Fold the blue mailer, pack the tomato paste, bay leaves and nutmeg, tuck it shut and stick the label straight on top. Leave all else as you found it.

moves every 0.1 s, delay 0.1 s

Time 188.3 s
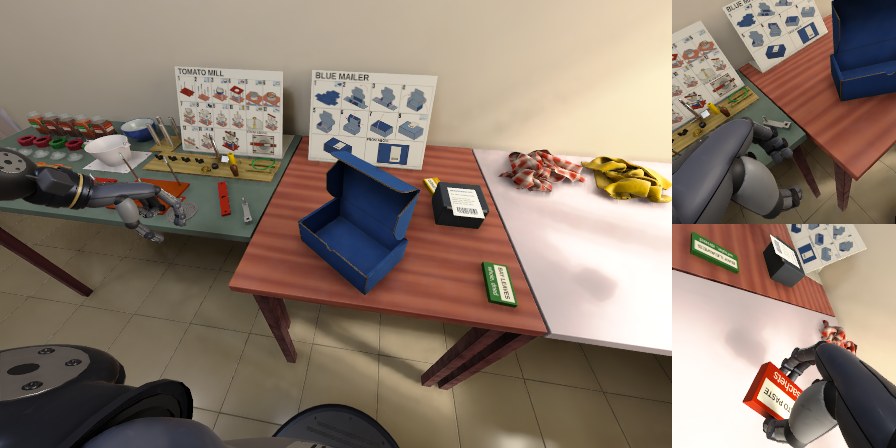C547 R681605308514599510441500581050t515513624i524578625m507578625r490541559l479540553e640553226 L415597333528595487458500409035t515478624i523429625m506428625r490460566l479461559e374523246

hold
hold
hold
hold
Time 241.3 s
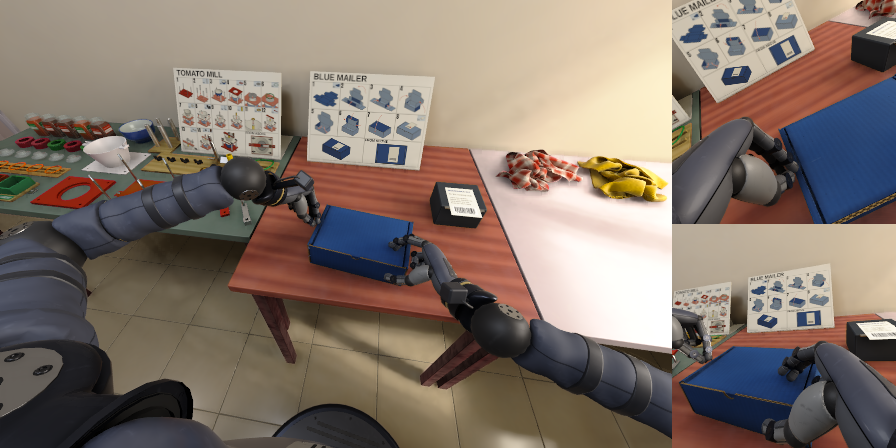C547 R534612325432561541528470591056t515511625i523582625m507582625r490540566l478539559e629590241 L489610353529595491470500405000t514459623i523451625m506450626r490459560l479460554e393576304

R500498502e500490502 L501492502e500491500
R500489502e499481502 L501484502t499498500e500482500
R500479501e500476502 L500477500e500477500
R500473499m502501500e501475502 L499473499e500477501
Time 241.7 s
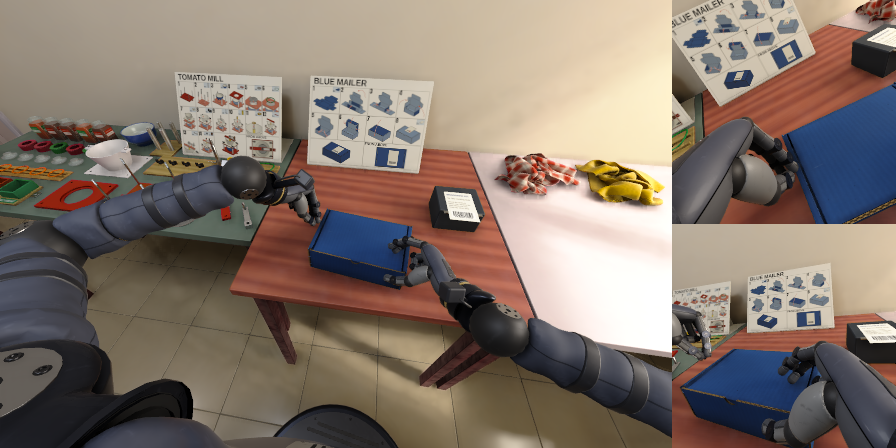C547 R534614324432562539528472592055t515511625i523582625m503580626r490540566l478539559e628591241 L489610353529595491470500405000t514459623i523451625m506450626r490459560l479460554e393578303

R500475500m503502499e501478501 L500476499e500479501
R500480500e500481500 L500481500e500481500
R500482500e500481500 L500483500e500481500
R500482500e500481500 L500482500e500481500
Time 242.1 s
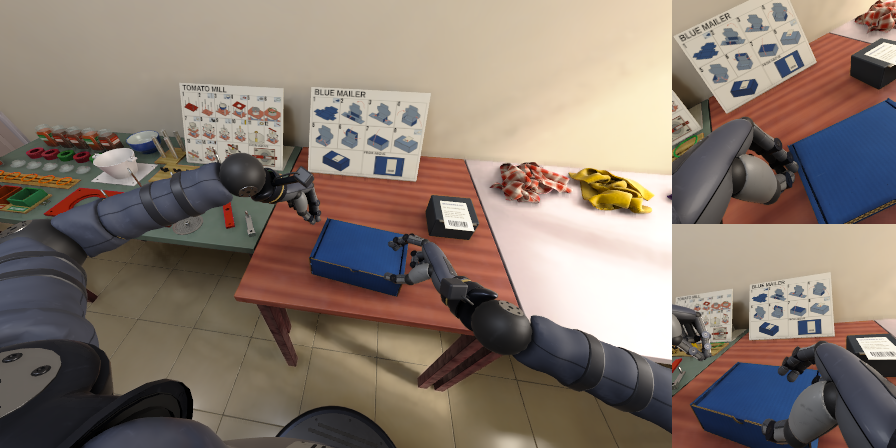C547 R534612324432562539528472592056t515511625i523582625m506582625r490540566l478539559e629590242 L489608353529595491470500405000t514458623i523450625m506450626r490459560l479460554e393577303

R500481500e500481500 L500481500t500499499e500481500
R500485500e499483499 L500484500e500482499
R500492500e499489498 L500492500e500487499
hold
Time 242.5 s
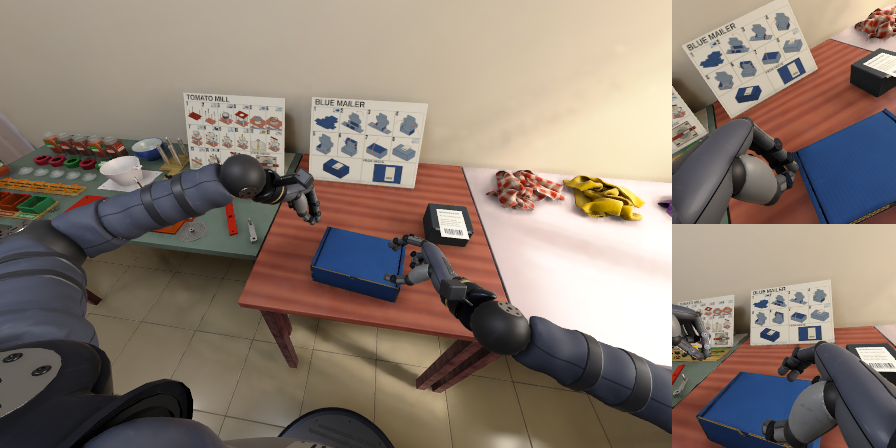C547 R534614325432562539528472592056t515511625i523582625m506582625r490540566l478539559e629590242 L489610353529595491470500405000t514459623i523450625m506450626r490459560l479460554e393576303

hold
hold
hold
R510501503503503495500t500501500i500498500m500499500 L501501501502507500500
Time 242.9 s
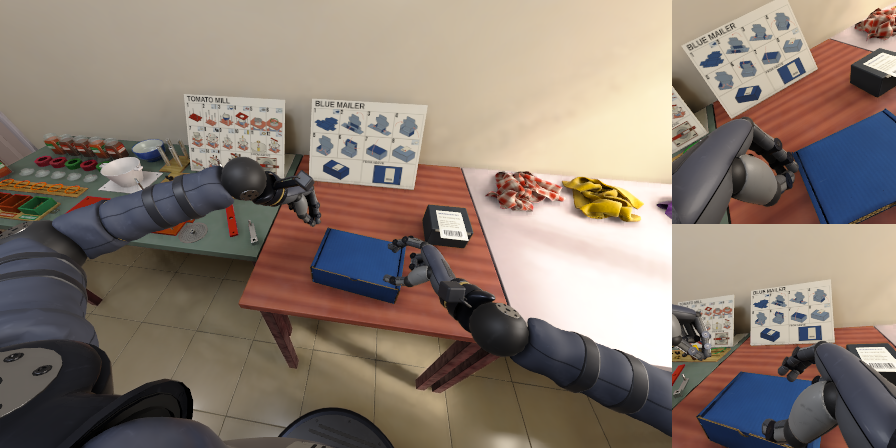C547 R534614325432562539528472592056t515511625i523582625m506582625r490540566l478539559e628590241 L489610353529595491470500405000t514459623i523450625m506450626r490459560l479460554e393576303

R520503506507506490500t500510500i500490500m500490500 L503503503504515500500
R525505508508507488500t500512500i500488500m500488500 L504504504504518500500
R526506508509507487500t500511500i500490500m500489500 L504504504504518500500
R526506508509507487500t500508498i500496499m500497499r500500499 L504504505504518500500
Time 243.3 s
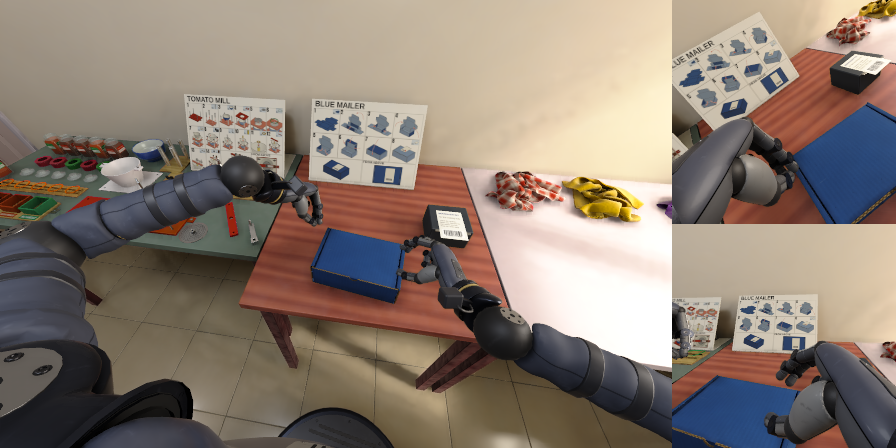C547 R543616328445567551530459586037t515520625i523572625m506573625r490540566l478539559e629590239 L490612354527596489450504413000t514459623i523450625m506450626r490459560l479460554e393576303

R526506508509507487500t500501500i500498500m500498500r500499500 L503504504505518500500
R526505509509507487500t500506498i500496499m500496499r500500499e501500495 L503504504505518500500
R526506509509507487500t501515497i499491499m500491498r500500497l501500497 L503504504504518500500t499498500
R525506509509507487500t500503500i500499500m500499500r500500501l501500500 L503504504504518500500
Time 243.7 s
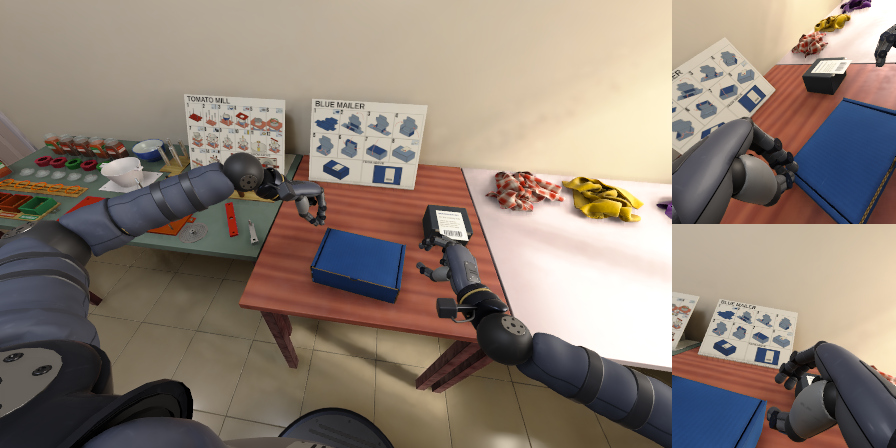C547 R555618332465568565529442576026t515527623i523568625m506568624r490540565l478539559e630591235 L492614356524597489429510431000t514459623i523450625m506450626r490459560l479460554e394577304

R525506508509507487500t500495501i501503501m500503501 L504504504505518501500
R525506508509507486500t499490502r500500502l500500502 L504504504505518501500
R526507509509507486500 L503504504505518500500
R525507509509507487500i500501500e498504500 L503504504505518500500
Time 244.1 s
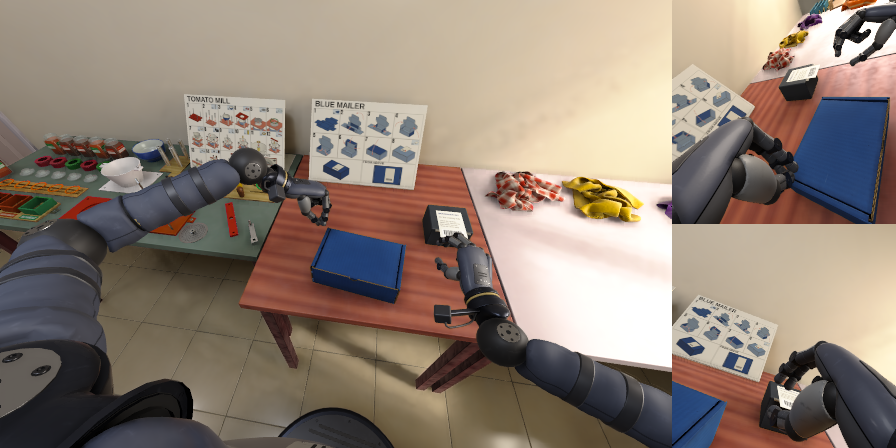C547 R567621336486563576522427564028t515526624i524568625m506569625r490540566l479539560e629593233 L493615358520597490412513453000t513459623i523450625m506450626r490459560l479460554e397578306

R525507510509508488500e497504502 L503504503504518500500
R526510511509507487500 L504503503504518500500
R525514512508507487500 L504504504505518500500
R520519514507505491500 L503504504505518500500
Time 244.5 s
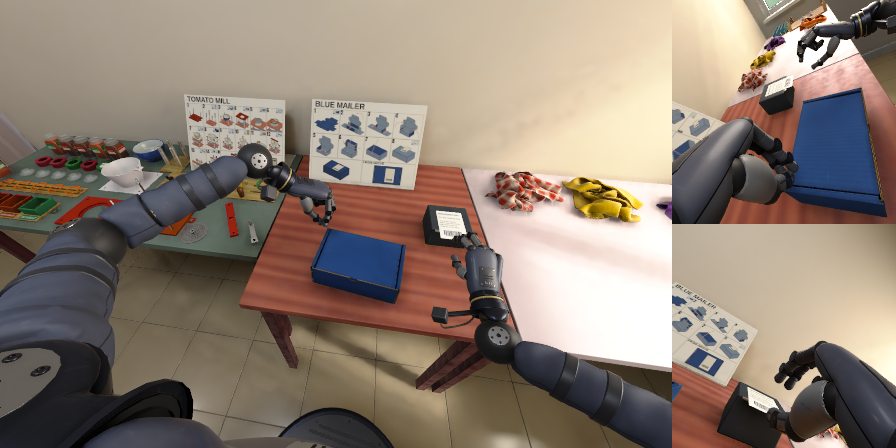C547 R580625341507553585513415552030t515524624i524569625m506569625r490540566l479539560e628596233 L494617360517598491403515480000t513459623i523450625m506450626r490459560l479460554e402581309

R514523516505503494500 L503504504505518501500
R508523514 L503504504505518501500
R503518510 L504504504504517500500
R501510505 L503504503504517500500
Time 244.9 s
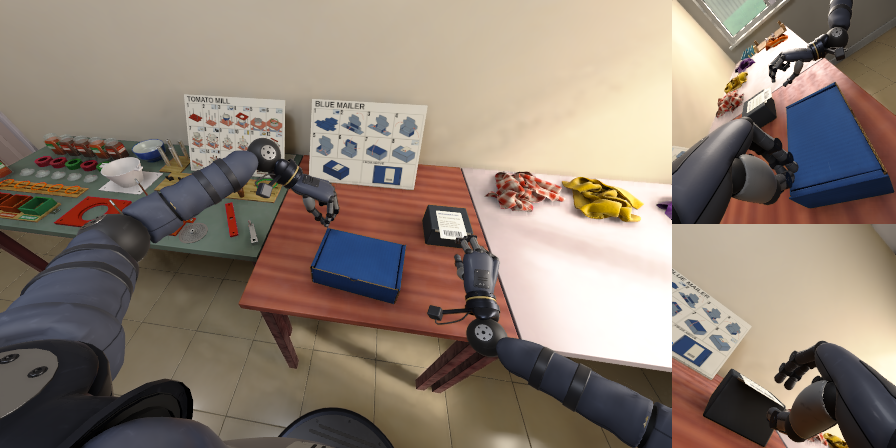C547 R585635348514547587508412546030t515524624i524569625m506569625r490540566l479539560e623602237 L496620362515599494402515511000t513459623i523450625m506450626r490459560l479460554e411583314

L503503503504517500500
R500500500 L502502502503510500500t500499499
hold
hold
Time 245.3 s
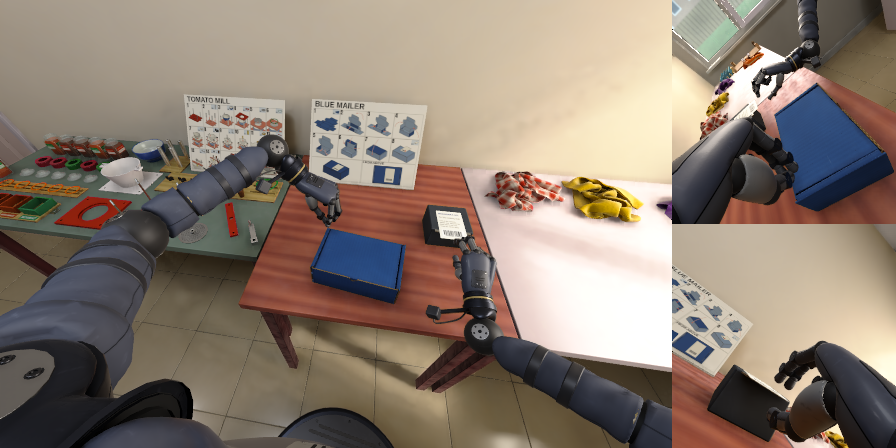C547 R585636349514547587508412546030t515524624i524569625m506569625r490540566l479539560e622602237 L497621363514599496405514527000t514459623i523450625m506450626r490459560l479460554e416584317

L500499499500500500500
R500499502 L500500500
R502500510 L500500500
R503501518e495500514
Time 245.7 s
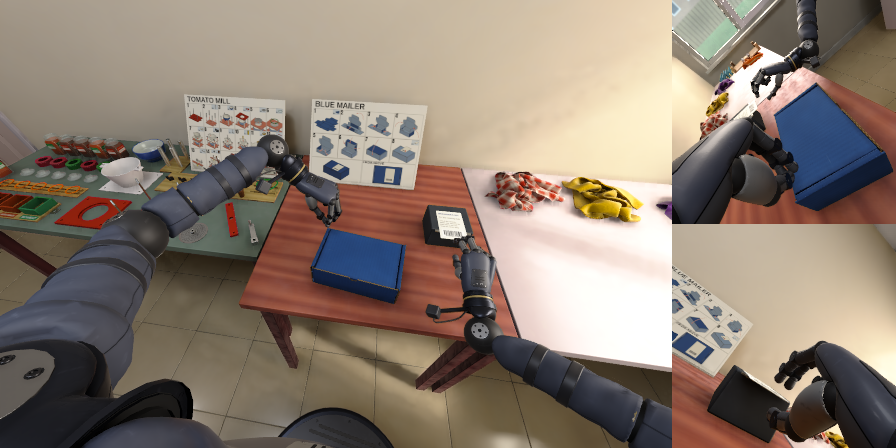C547 R585636350514547587508412546030t515524624i524569625m506569625r490540566l479539560e622602238 L497621363514599496405514528000t514459623i523451625m506450626r490459560l479460554e416584317

R503501521e494500516
R503501521e494501515
R503500517 Le499497501
R503499512
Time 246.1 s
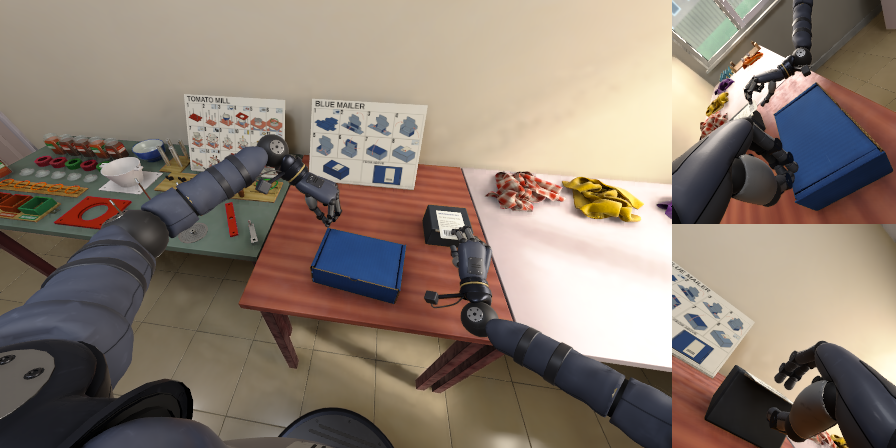C547 R587636359514547587508412546030t515524624i524569625m506569625r490540566l479539560e620602244 L497621362514599496405514527000t514459623i523451625m506450626r490459560l479460554e416583317

R501500506 Lt499498500
hold
R500499500
hold
hold
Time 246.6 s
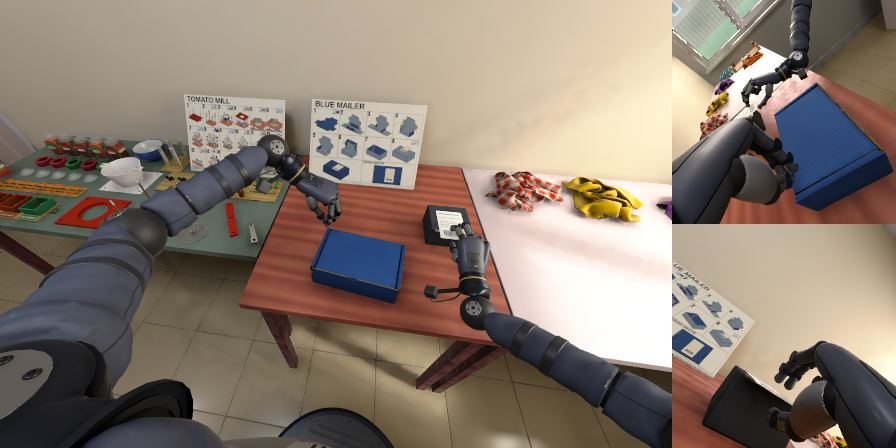C547 R587636361514547587508412546030t515524624i524569625m506569625r490540566l479539560e618603246 L497621363514599496405514527000t513459623i523450625m506450626r490459560l479460554e415583317

hold
Rt500505500i500495500m500496500
hold
Ri500495500m500496500
Rt500504500i500495500m500496500
Rt500504500i500495500m500496500
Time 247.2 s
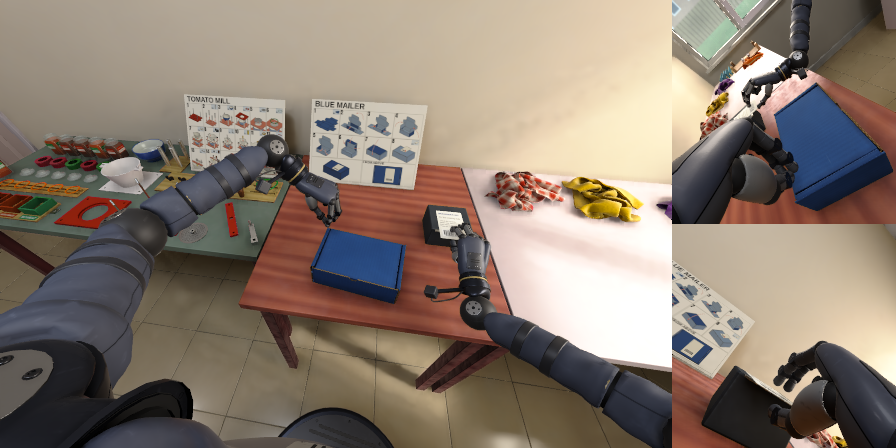C547 R587636361514547587508412546021t515529624i524564625m506565625r490540566l479539560e618603246 L497621363514599496405514527000t513459623i523450625m506450626r490459560l479460554e415583317

Ri500495500m500496500
Rt500504500i500495500m500496500
Rt500504500i500495500m500496500
Rt500504500i500495500m500495500
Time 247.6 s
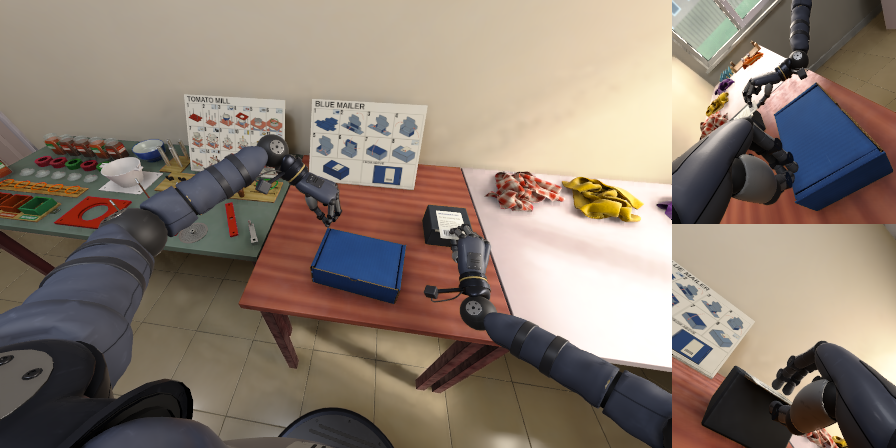C547 R587636361514547587508412546012t515533624i524558625m506560625r490540566l479539560e618603246 L497621363514599496405514527000t513459623i523450625m506450626r490459560l479460554e415583317

Rt500504500i500495500m500495500
Rt500504500i500495500m500495500
Rt500504500i499499500m500495500
Rt500505500m500496500
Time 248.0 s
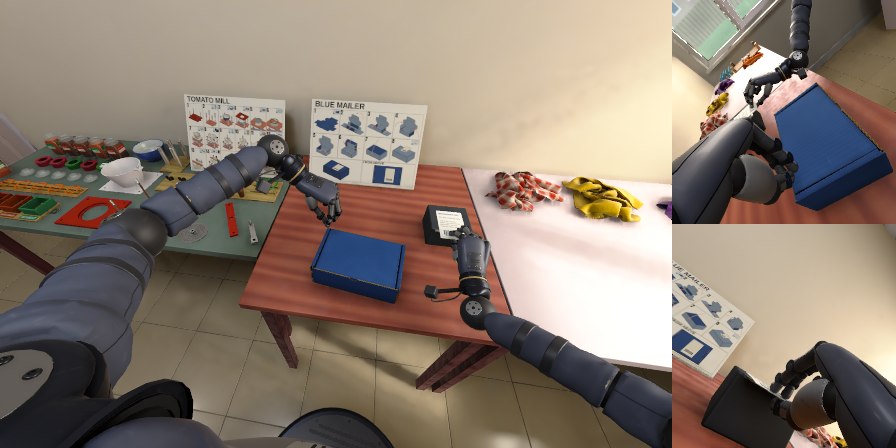C547 R587636361514547587508412546002t515537624i524554626m506555625r490540566l479539560e619603246 L497621363514599496405514527000t513459623i523450625m506450626r490459560l479460554e415583317

Rt500504499i499496499m500499499
Rt501510496i499492497m500496497r500500498l500500498 Lt500499499
Rt501515494i498489496m499493495r500500497
Rt502517493m499491495l501500497
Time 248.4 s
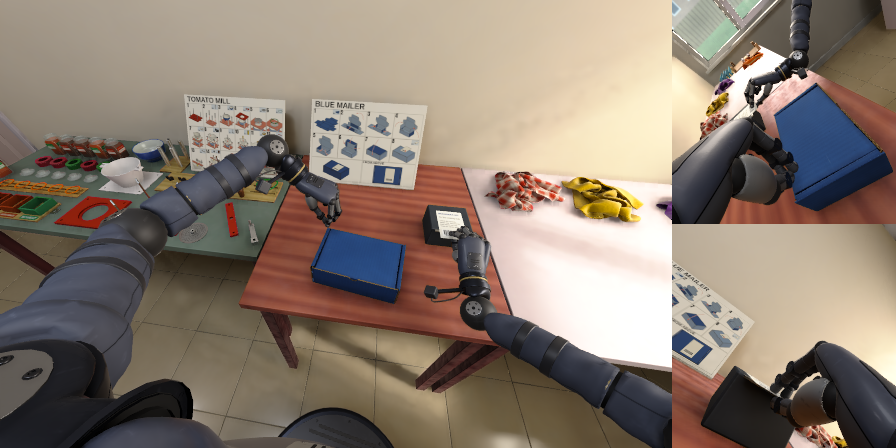C547 R587636361514547587508412546001t515538625i524553626m506554625r490540566l479539559e619603246 L497621363514599496405514527000t513459623i523450625m506450626r490459560l479460554e415583317

Ri497490496r500500497
Rr500500497l501501497
Rt501514495
Ri497489496r500500497l500500498
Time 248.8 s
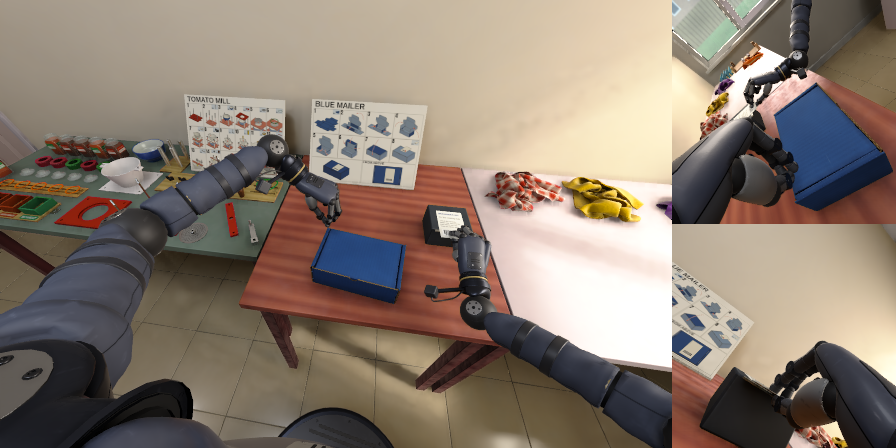C547 R588635361514546587508411546000t515540624i524552626m506553625r490540562l479540556e619603246 L497621363514599496405514527000t514459623i523451625m506450626r490459560l479460554e415583317

R499499498l500500498
R499494496r500501497l500500498
R498486491
R497477483i497490496m500493497r500501498l500501498 Lt499498500
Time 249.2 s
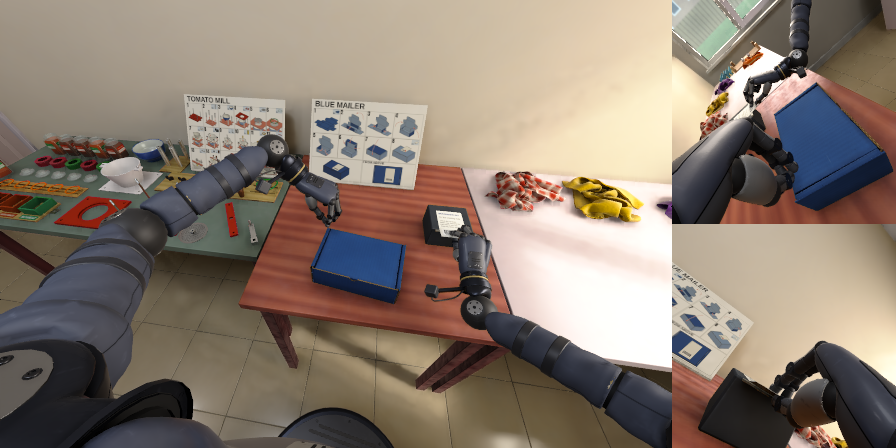C547 R587634361514547587508412546000t515540624i524552626m506552624r490540559l479540553e619602245 L497621362514599496405514527000t514459623i523451625m506450626r490459560l479460554e415583317

R496469479
R493462479e515484487
R483463483500501500500r499501499l500501499e509489495
R468473487500502500500e497501506
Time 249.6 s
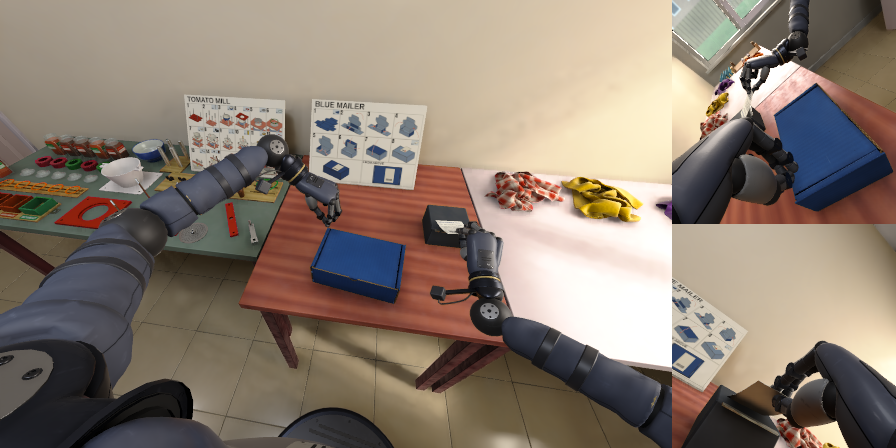C547 R585621353514547587508412546000t515541624i524551626m507552625r490541557l478541552e625597240 L497620363514599496405514527000t513459623i523451625m506450626r490459560l479460554e415583317

R456483491500502500500e486513515
R451490494500502500500r500502499e479518521
R450493495500503500500e473522523
R450493495500503500500e469521524 Lt500498499
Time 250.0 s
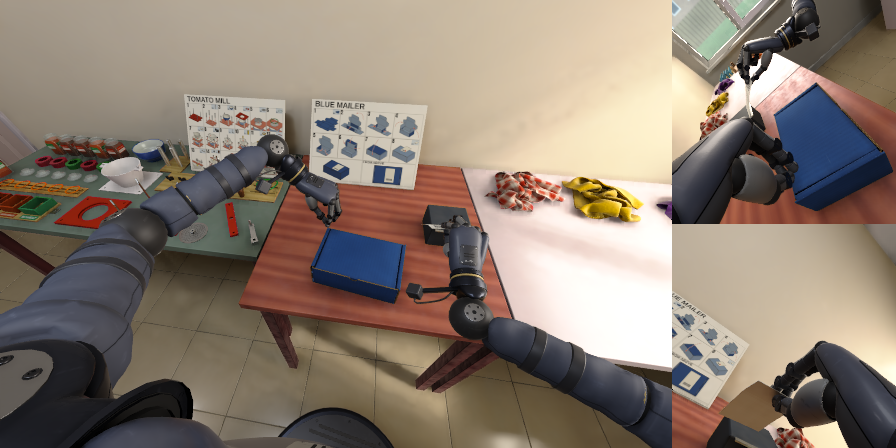C547 R568612348517547587510412546000t515541624i524551626m507552625r490542556l478542551e621601245 L497621363514599496405514527000t513459623i523451625m506450626r490459560l479460554e415583317

R450494494500502500500e467520524
R450494494500502500500e464519523
R451493495500502500500e460519522
R451493495500502500500e457516521
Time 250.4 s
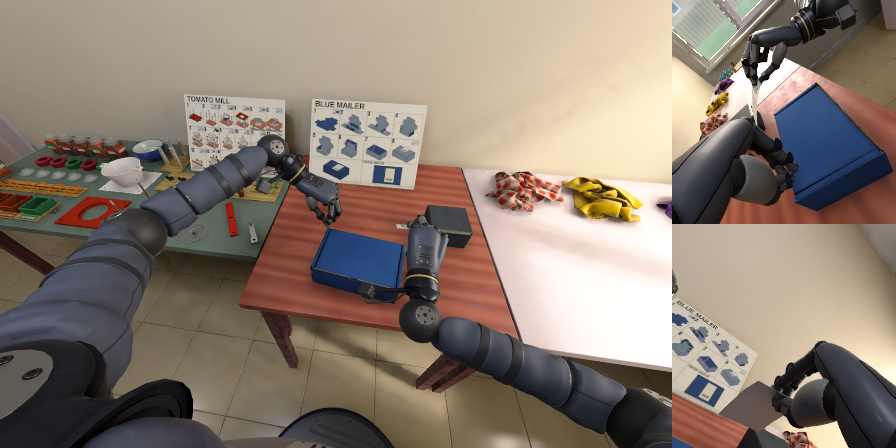C547 R546609345520547586512412546000t515541624i524551626m507552625r490543556l478542551e606610255 L497621363514599496405514527000t514459623i523451625m506450626r490459560l479460554e415583317

R452495494500503500500e456514519
R454497495e456511516
R464504496501501500500e465509510
R479514497500501500500
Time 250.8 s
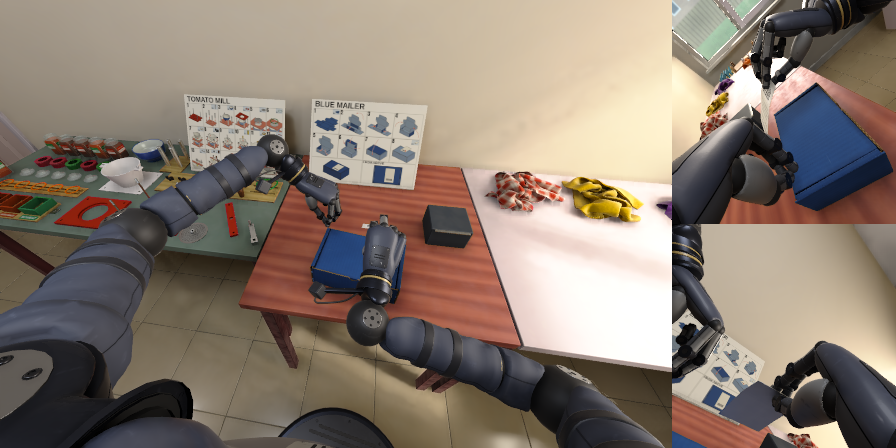C547 R525607343523547585513412546000t515541624i524551626m507552625r490543556l478542551e587616264 L497621363514599496405514527000t514459623i523451625m506450626r490459560l479460554e415583317

R492515499
R498508500500500500500t502513495i498492497m498492496
hold
hold
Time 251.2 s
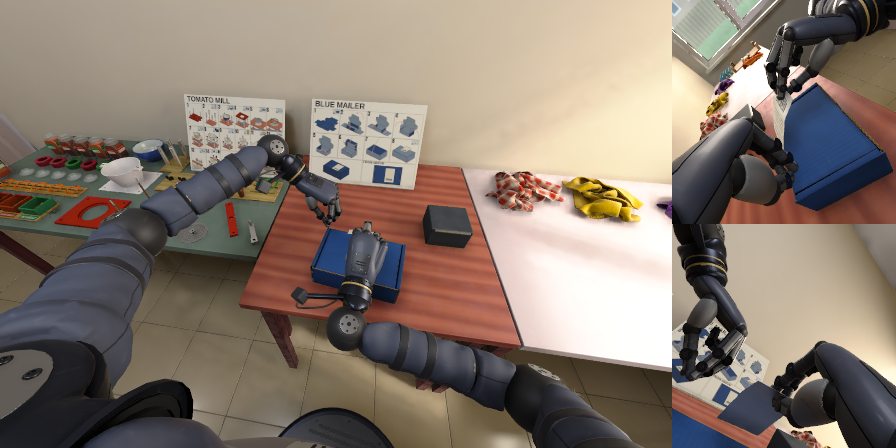C547 R519612343524547585514412545000t515541624i524551626m507552625r490543556l478542551e581618264 L497620363514599496405514527000t514459623i523451625m506450626r490459560l479460554e415583317

hold
R497508499501504501500 L513502496
R495515498501507503500 L528505492
R495516495 L539508488
